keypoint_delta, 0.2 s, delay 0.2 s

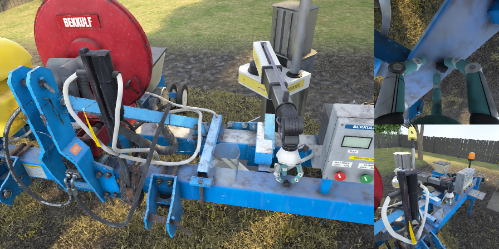R 338 895 815, 0 99 -14, -7 -14 -99, 42, tips 0 -33 149, 23 13 146, -23 13 147. Camera 925, -5 58 81, 100 9 0

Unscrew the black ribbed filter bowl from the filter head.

R500453501499500494500500503t500507498i501500500m500500500
